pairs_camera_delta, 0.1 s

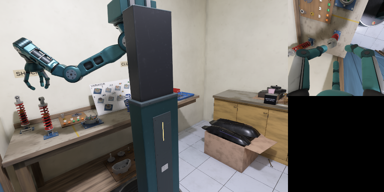R -627 -60 863, 2 93 36, 35 33 -88, 56, tips 0 -36 152, 31 18 153, -31 18 153. Base. Camera 1233, -8 -97 -25

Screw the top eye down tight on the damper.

position x=+25 y=-3 z=-17 rotation rx=+1.6 ry=-8.1 rz=-1.5 thumb thumb_x=+0 thumb_y=-1 thumb_z=+0 index index_x=+0 index_y=+0 index_z=+0 middle middle_x=+0 middle_y=+0 middle_z=-1 | base forward=+0 left=+0 turn_left=+0.0
